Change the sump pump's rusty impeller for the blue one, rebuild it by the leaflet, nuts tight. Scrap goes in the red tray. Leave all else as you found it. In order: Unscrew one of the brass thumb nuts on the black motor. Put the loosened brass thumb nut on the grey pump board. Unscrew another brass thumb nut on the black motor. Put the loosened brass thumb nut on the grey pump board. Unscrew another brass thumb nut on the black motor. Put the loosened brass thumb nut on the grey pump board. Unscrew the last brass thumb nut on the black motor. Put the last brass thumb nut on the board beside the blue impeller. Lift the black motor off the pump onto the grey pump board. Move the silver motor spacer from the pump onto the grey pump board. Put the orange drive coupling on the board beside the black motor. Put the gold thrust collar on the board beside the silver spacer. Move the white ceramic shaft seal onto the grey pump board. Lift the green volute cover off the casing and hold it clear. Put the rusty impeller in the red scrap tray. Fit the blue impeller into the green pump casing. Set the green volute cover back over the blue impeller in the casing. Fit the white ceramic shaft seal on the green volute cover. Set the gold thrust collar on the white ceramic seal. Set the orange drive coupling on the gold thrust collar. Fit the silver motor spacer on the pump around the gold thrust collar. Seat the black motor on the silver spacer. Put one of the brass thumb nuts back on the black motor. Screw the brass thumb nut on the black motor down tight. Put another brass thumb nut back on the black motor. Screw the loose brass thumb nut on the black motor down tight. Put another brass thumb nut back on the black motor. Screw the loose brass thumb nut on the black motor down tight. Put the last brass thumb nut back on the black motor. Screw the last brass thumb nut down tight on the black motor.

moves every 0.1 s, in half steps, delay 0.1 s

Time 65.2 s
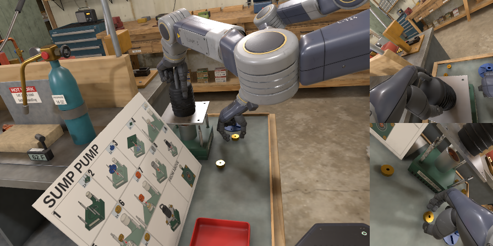C529 R524631450512599506404510524033t515523624i524570626m506571625r490540566l479539560e573552509 L485578446500600500534500406063t515492625i524413626m506414625r490457556l478458551e528535352

R501466496500492500500t500484500i500520499m500516500 L515404469e496452476
R498448493498486501500t500484500i500517500m500515500 L522400452
R493446490497476503500i500508500 L531406436
R485448487496468505500 L534440422
R478452483496466505500e500454515 L537490415e511512416
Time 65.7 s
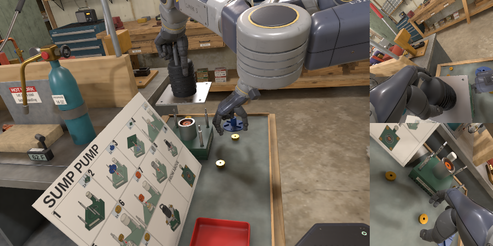C529 R523623449510599506401510513067t515506624i524589625m506587625r490540566l479539560e573545512 L489558437500600500534500406063t515492625i524413626m506414625r490457556l478458551e528527343

R474456482495468505500e496454507 L537536413e519534412
R472460482495468505500e495456505 L534556418e528546415
R468462482495468505500 L534564422e532548424
R465464486495468505500 L536566425e537548429
R462468489495468505500 L535564427e544550432
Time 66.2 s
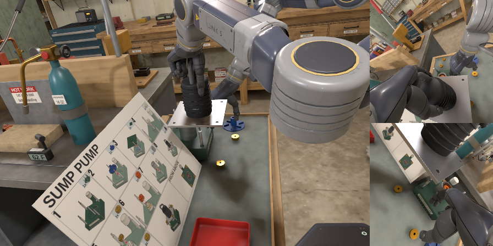C529 R514610444504600503403505478068t515505624i524588625m506588625r490540566l479539560e573531515 L499571412500600501534501406063t515492625i524413626m506414625r490457556l478458551e536539315

R460474495495466505500 L533564426e549546437
R446478501496474505500 L533564426e556548441
R427480506497486503500 L533564426e561548445
R418484512499494502500 L531566434e561544455
R412492519499498502500 L525572447e557542466
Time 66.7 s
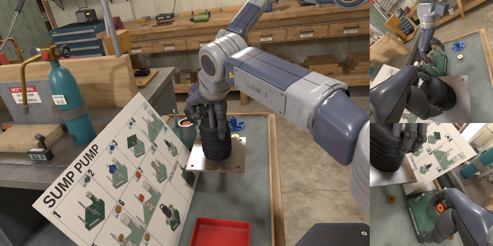C529 R499604443501600500410501457068t515505624i524588625m506588625r490540566l479539560e569523512 L507590394500600501534501406063t515492625i524413626m506414625r490457556l478458551e550551301

R432498518 L519568464e542536483
R472500511 L513556485e524528496
L507534498e510518503
L506508502e499504504
Le495498503
